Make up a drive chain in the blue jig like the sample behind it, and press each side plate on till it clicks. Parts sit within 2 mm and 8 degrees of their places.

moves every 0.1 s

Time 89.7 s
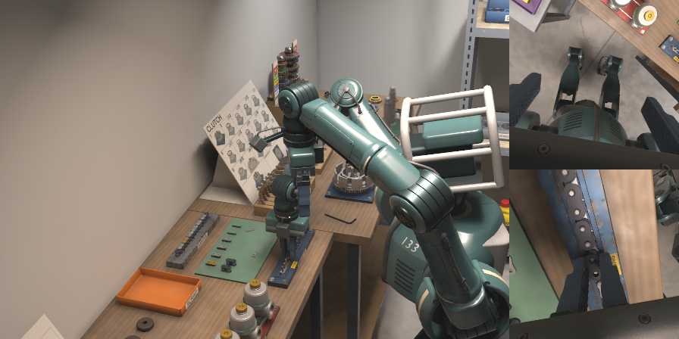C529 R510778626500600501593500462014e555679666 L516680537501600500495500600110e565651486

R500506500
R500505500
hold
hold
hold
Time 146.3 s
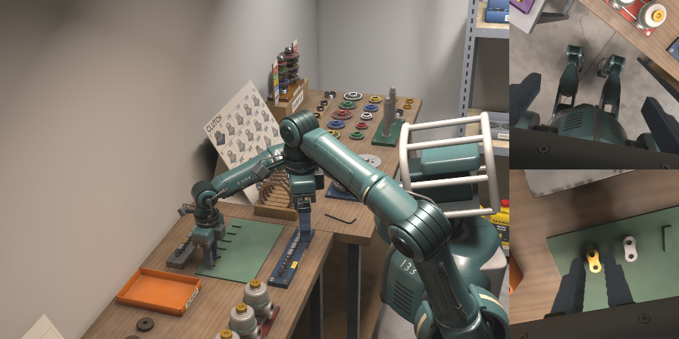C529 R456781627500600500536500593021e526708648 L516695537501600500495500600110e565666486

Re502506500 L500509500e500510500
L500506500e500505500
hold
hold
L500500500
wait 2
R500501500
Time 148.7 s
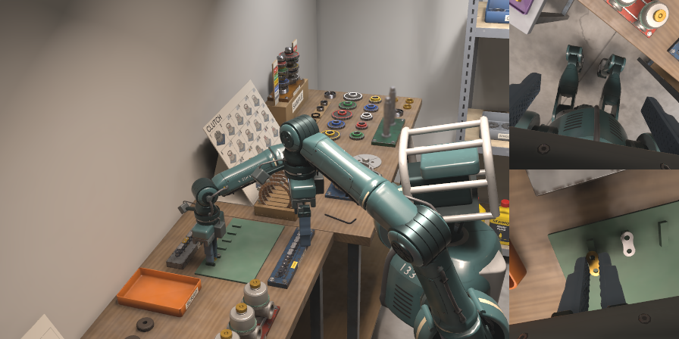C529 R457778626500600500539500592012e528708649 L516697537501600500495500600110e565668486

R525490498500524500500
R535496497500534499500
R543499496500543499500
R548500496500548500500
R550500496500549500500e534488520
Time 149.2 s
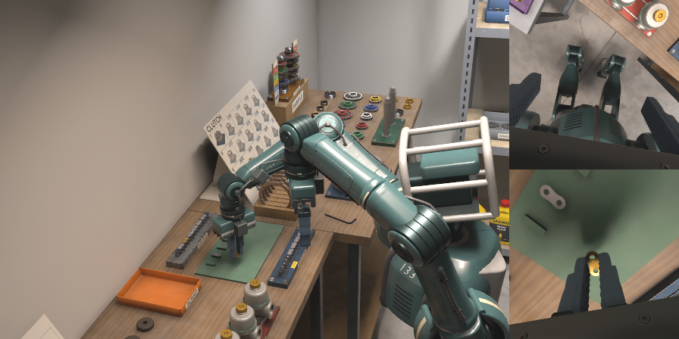C529 R477775626499600500588500548012e541697656 L516697537501600500495500600110e565668486

R549500496500548499500e532495521
R545500496500544499500e529500521
R539500496500540499500e526498516
R530500497500531499500
R520500498500520499500
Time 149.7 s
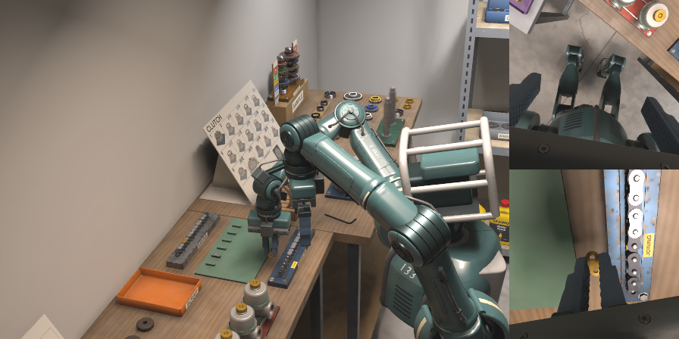C529 R499775624500600501597500475012e556695666 L516697537501600500495500600110e565668486

R510500499500510500500
R503500500500504500500
hold
hold
R503500499
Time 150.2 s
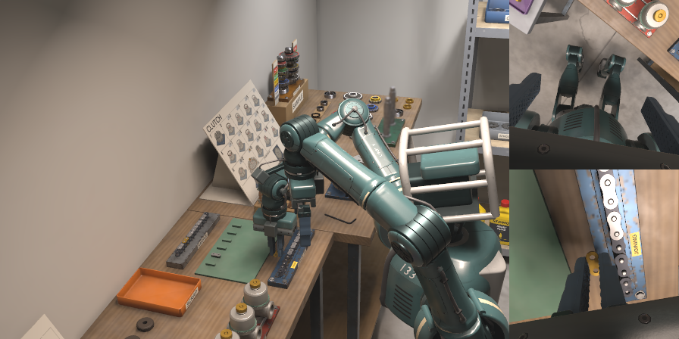C529 R502775624500600501594500465012e558694666 L516697537501600500495500600110e565668486

R507500497
R511500495
R514500494
R512500495
R509501497
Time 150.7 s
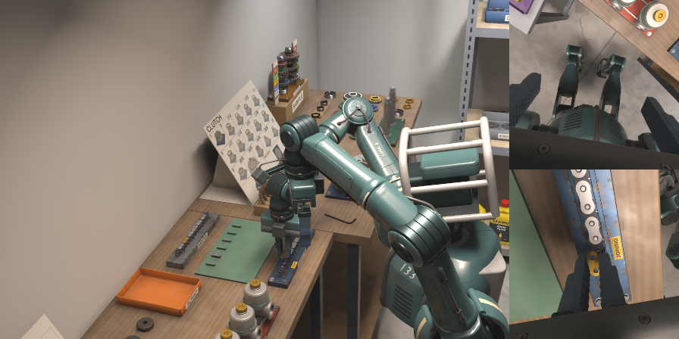C529 R508775622500600501594500466012e561693667 L516697537501600500495500600110e565668486

R505502499
R501503500
R500504500
R500504500
R500503500
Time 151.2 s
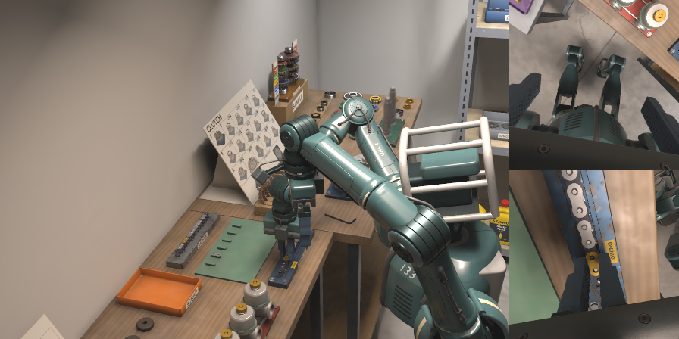C529 R509777622500600501594500465012e561693667 L516697537501600500495500600110e565668486

R500502500
R500502500
hold
hold
hold
R500500500500500500510
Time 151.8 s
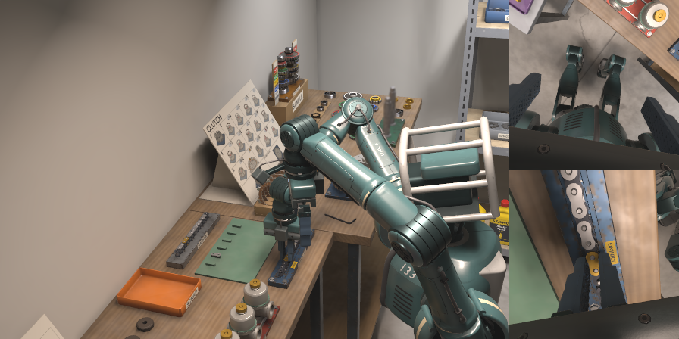C529 R509778622500600501594500466012e561694667 L516697537501600500495500600110e565668486

R500500500500500500507
hold
hold
hold
R500496500500499500500
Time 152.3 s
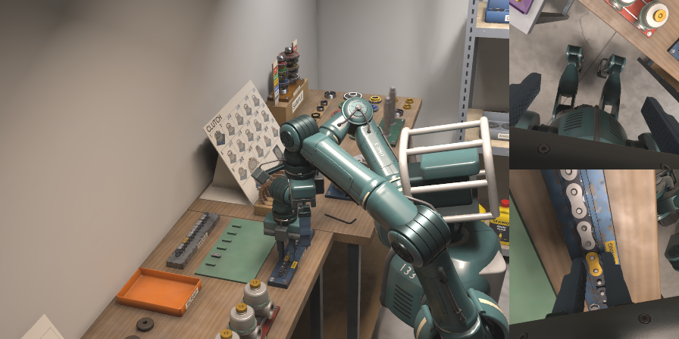C529 R509778622500600501594500466019e561694667 L516697537501600500495500600110e565668486

R500493500500498500500
R500494500
R500498500
hold
R500500500500500500490
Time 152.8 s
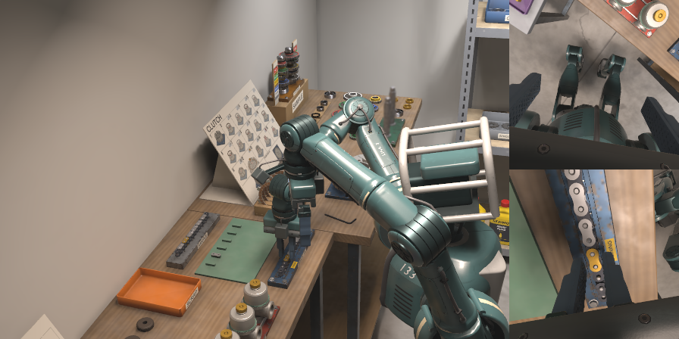C529 R509776622500600501594500467019e561693667 L516697537501600500495500600110e565668486

R500500500
hold
hold
hold
R500503500
R501505501
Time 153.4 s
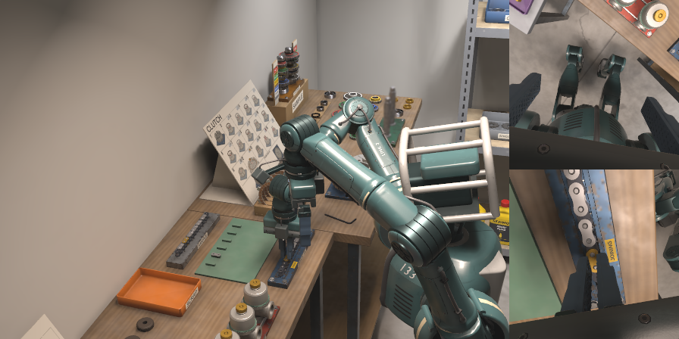C529 R509776622500600501594500467008e561693667 L516697537501600500495500600110e565668486

R501508501
R501509501
R502512501
R502514502
hold
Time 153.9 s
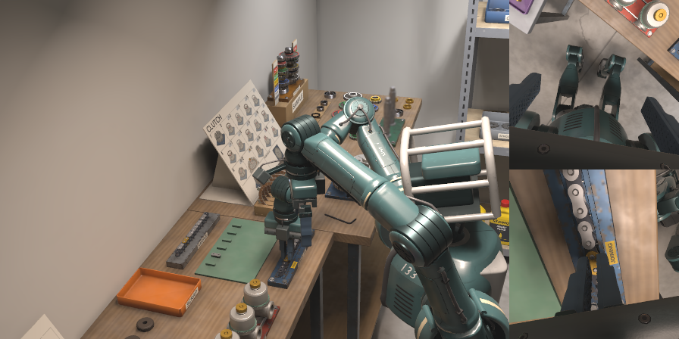C529 R509777622498600501594502467008e561694668 L516697537500600500495500600110e565668486

hold
hold
R502509502
R502505502500500498513
R502498502
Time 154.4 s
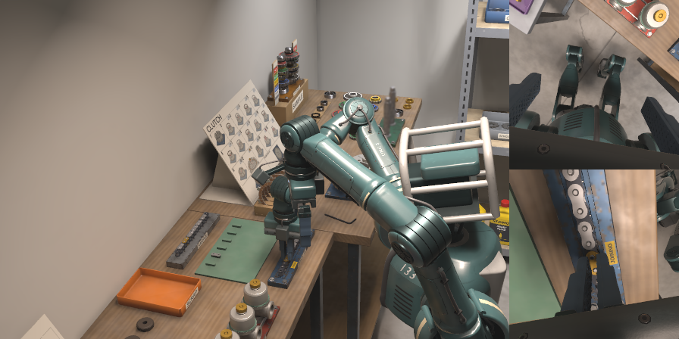C529 R509777622499600501595501467008e561694668 L516697537501600500495500600110e565668486

R500492502500498499500
R491489503500492500500
R481491506500484500500
R469496509500474500500
R460499512500465500500
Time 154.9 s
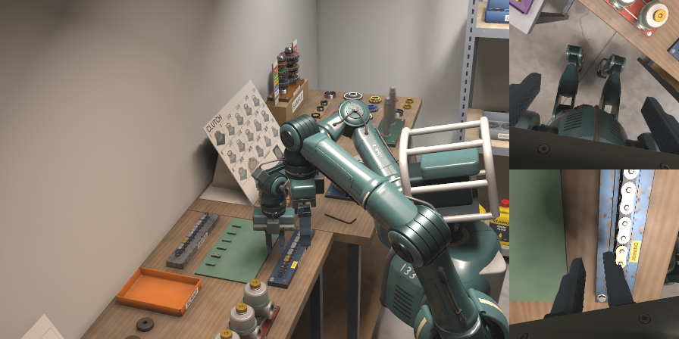C529 R499773625500600500600500497021e558695668 L516697537501600500495500600110e565668486

R452501515500457500500
R447502517500453501500
R445504517500451501500
R446506517500452500500
R451507515500456500500
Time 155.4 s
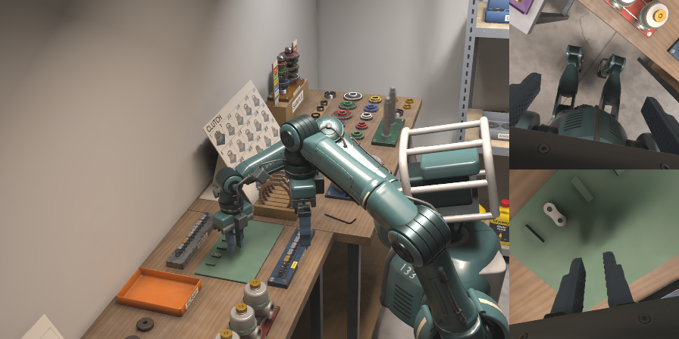C529 R471775633501600500567500574021e540704661 L516697537501600500495500600110e565668486

R458508513500462501500
R469506510500472501500
R480504506501482501500
R490502503501491501500
R497500501500497501500
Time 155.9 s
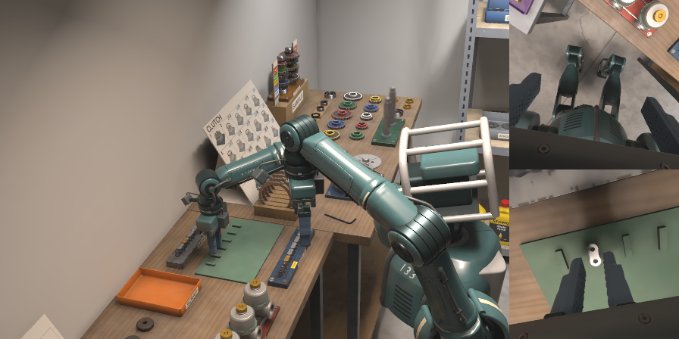C529 R459777636501600500534500594021e530710654 L516697537501600500495500600110e565668486

hold
hold
R500503500
R500506500
R500509500500499500500
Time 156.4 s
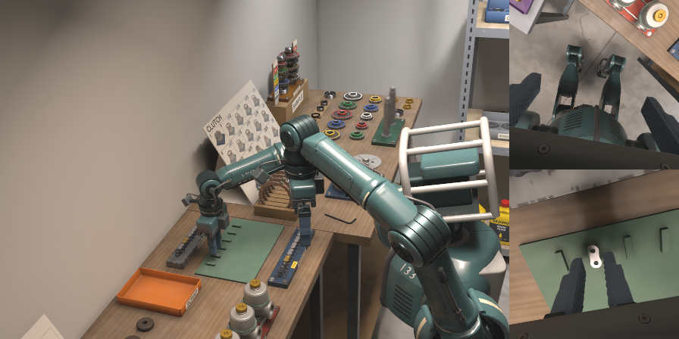C529 R459779636500600500534500594021e530711655 L516697537501600500495500600110e565668486

R500510500
R500509500
R500506500
R500503501
hold
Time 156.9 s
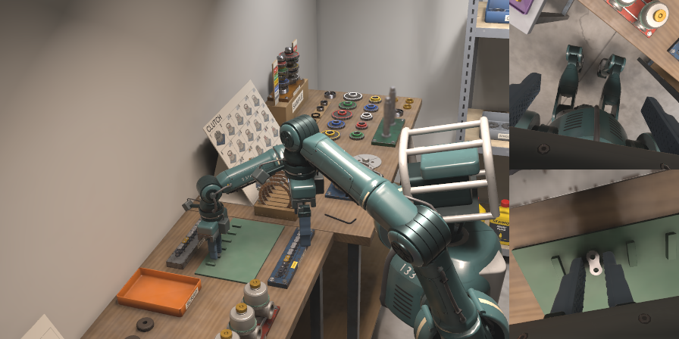C529 R459782636500600500533500594021e530712655 L516697537501600500495500600110e565668486

hold
R500500500500500500479
hold
hold
hold
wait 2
